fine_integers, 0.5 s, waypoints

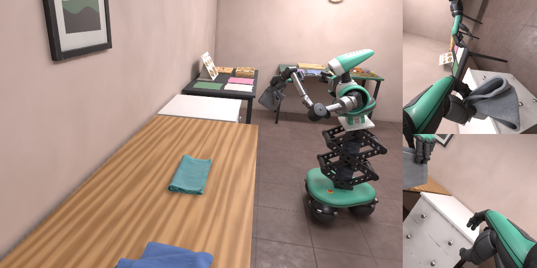R 572 -200 954, 51 17 -84, 80 26 54, 50, tips 15 14 124, 23 79 125, 7 79 125, -10 40 66, -22 39 60. L 620 129 1014, 55 6 -83, -9 100 1, 8, tips 14 -32 124, 24 -55 125, 6 -55 124, -11 -43 56, -22 -42 51. Base. Camera 675 2283 1540, 19 -90 -39, -98 -22 3
57204,-19960,95399,16084,22224,6523,4984,1477,1420,12432,2338,7884,12481,660,7924,12501,-984,4019,6595,-2157,3881,5956,62002,12898,101440,-1091,25499,476,800,1395,-3223,12437,2397,-5495,12499,648,-5550,12447,-1053,-4312,5569,-2211,-4180,5053,0,0,0

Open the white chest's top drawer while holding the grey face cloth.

57280,-19839,95387,16087,22231,6499,5009,1488,1397,12432,2335,7891,12478,657,7930,12497,-999,4080,6512,-2136,3884,5967,62088,13004,101372,-1101,25510,470,0,1727,-5388,11666,2186,-4654,12163,578,-4743,12089,-1075,-4342,5553,-2162,-4156,5080,-314,-524,-1
